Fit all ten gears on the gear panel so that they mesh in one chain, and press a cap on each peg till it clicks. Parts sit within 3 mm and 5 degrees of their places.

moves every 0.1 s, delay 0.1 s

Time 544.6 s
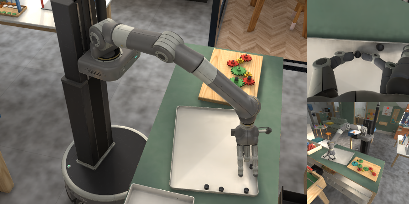C542 R601833529512599495490496401018t500478658i530625657m500520660r470624657e514717568

R500501500m500494499
Rt500501500m500499500
Rt500500499i500499501m500497499r500499501
Rt500501498i500494505m500495497r500495505
Ri500493506r500493506
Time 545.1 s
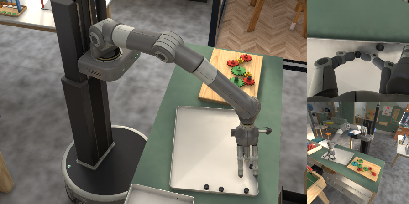C542 R601833529512599495490496401013t500480657i530623658m500516660r470624658e515717568

R500501500t500503499i500493506m500495498r500493506
Ri500492506r500494505
Rr500494504
R500498500
R500492500i500495503r500497502
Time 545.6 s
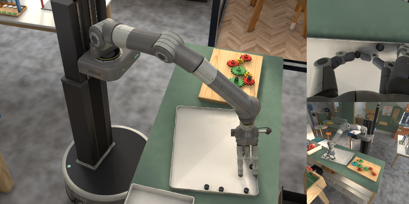C542 R601833529511599495490496401012t500481657i530613666m500516660r470613666e514717568

R500482501i500495503r500495503
R500472502i500494504m500494498r500494504
R502466509500499500500
R504464521501498500500i500496502r500495503
R507467533501496500500
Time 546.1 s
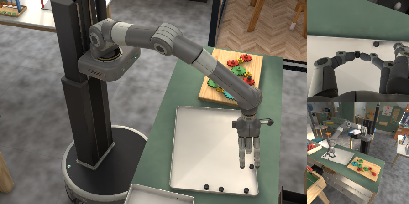C542 R602818533512599495492496400012t500481658i530606670m500516660r470607670e512705571

R509475543500495500500t500504498i500497502m500494497r500497502e499476516
R509485549500495501500e502481517
R509492550500494501500i500498502r500497501
R511496551500494500500t500505498i500496502m500492496r500497501
R511498551500494500500r500496502
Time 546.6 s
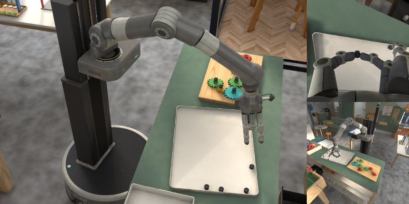C542 R608810559513599496502496400012t500481658i530603673m500516660r470602673e514695581

R510499552501494501500i500497501r500495503
R510500552501494501500i500496502r500495503
R510501551500494500500i500495502r500495502e508497518
R510500551500493500500
R510500551501494500500
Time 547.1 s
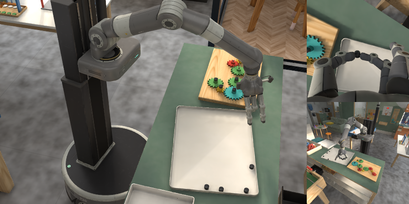C542 R613810588512599498514496401012t500481658i530596675m500516660r470595676e519692592

R510499552501494500500
R510500552500494500500
R510500552500494500500
R510500551500494500500e510505521
R510500551500494499500e510506521
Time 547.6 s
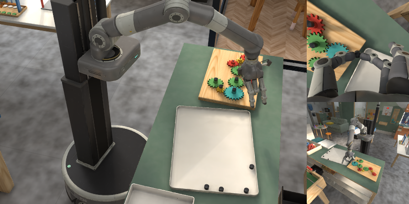C542 R619810616512599499525496403012t500481658i530595676m500516660r470595676e525693605

R510500551500494499500e511507523
R511499552500494500500
R510500552500494500500
R510502551501494500500
R510504550501494499500
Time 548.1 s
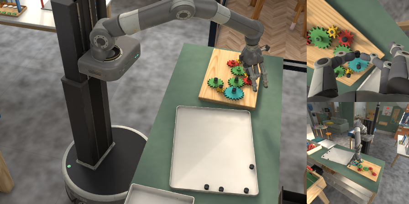C542 R625810645512599501536496407012t500481658i530595676m500516660r470595676e531699619

R509506548500494499500
R508510542500495500500
R506514532500496500500
R504516519
R502514508500499499500
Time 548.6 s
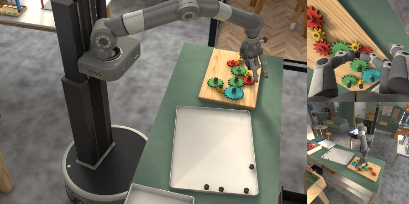C542 R629816665512599502544496410012t500481658i530595676m500516660r470595676e536708631

R501511502
hold
R499502500
R499500500
hold
